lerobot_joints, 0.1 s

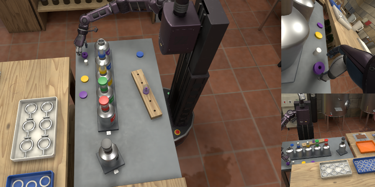R joints 56 41 -66 57 101 -54 -61, 572 -225 70, 0 0 -100, 51 86 0, 63, tips 13 2 105, 20 77 106, 6 78 105, -8 34 55, -18 33 50. Torso joints 701. Base. Camera 369 866 1250, -10 -52 -85, -99 12 4
{"j1.pos": 55.6, "j2.pos": 41.2, "j3.pos": -66.1, "j4.pos": 57.2, "j5.pos": 101.4, "j6.pos": -53.8, "j7.pos": -60.7, "grip.pos": 78, "thumb_x.pos": 13.0, "thumb_y.pos": 1.5, "thumb_z.pos": 104.6, "index_x.pos": 19.9, "index_y.pos": 77.0, "index_z.pos": 105.6, "middle_x.pos": 5.5, "middle_y.pos": 77.8, "middle_z.pos": 105.3, "ring_x.pos": -8.0, "ring_y.pos": 33.8, "ring_z.pos": 55.3, "little_x.pos": -18.2, "little_y.pos": 32.9, "little_z.pos": 49.7, "t1.pos": 700.7, "forward.pos": 0.0, "left.pos": 0.0, "turn_left.pos": 0.0}

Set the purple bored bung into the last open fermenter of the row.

{"j1.pos": 55.1, "j2.pos": 40.6, "j3.pos": -65.8, "j4.pos": 56.0, "j5.pos": 101.6, "j6.pos": -53.6, "j7.pos": -61.8, "grip.pos": 76, "thumb_x.pos": 13.0, "thumb_y.pos": 3.5, "thumb_z.pos": 104.6, "index_x.pos": 19.9, "index_y.pos": 75.1, "index_z.pos": 105.6, "middle_x.pos": 5.5, "middle_y.pos": 75.4, "middle_z.pos": 105.4, "ring_x.pos": -8.0, "ring_y.pos": 33.8, "ring_z.pos": 54.6, "little_x.pos": -18.1, "little_y.pos": 32.9, "little_z.pos": 49.6, "t1.pos": 700.7, "forward.pos": -0.1, "left.pos": 0.2, "turn_left.pos": 0.0}
